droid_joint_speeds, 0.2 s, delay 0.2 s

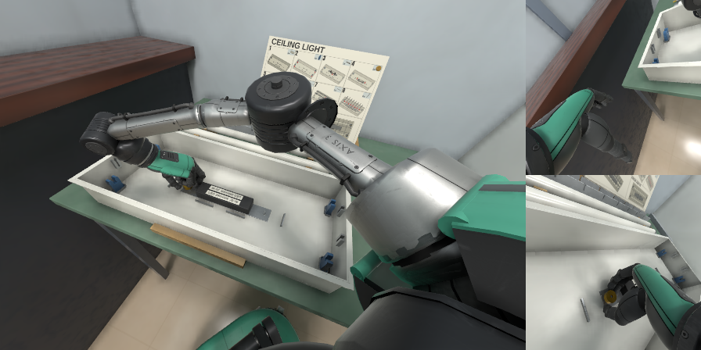R joints 103 4 -108 66 87 -110 159, 536 -62 24, 0 -1 -100, -17 -99 1, 31, tips 14 24 124, 24 70 126, 7 69 125, -10 40 61, -22 39 55. L joints 29 45 3 132 45 -104 27, 461 285 141, 0 0 -100, -100 0 0, 96, tips 15 12 123, 21 -106 124, 4 -106 125, -13 -107 122, -28 -104 102. Torso joints 200. Base. Head -32 37. Camera 151 -45 428, 56 -42 -71, -52 -85 9

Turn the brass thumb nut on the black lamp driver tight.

[0.37, 0.46, -0.25, 1.16, -0.66, 0.69, -1.11, 0.67, 0.000, 0.000, 0.000, 0.000, 0.000, 0.000, 0.000, 0.000, 0.000, -0.001, 0.002, 0.009, -0.004, 0.002, 0.005, 0.03, 0.00, 0.01, 0.00, 0.02, -0.02, 0.00, 0.00, 0.000, 0.000, 0.000, 0.000, 0.000, 0.000, 0.000, 0.000, 0.000, 0.000, 0.000, 0.000, 0.000, 0.000, 0.000, -0.008, 0.000, 0.000, 0.00, 0.00, 0.00]
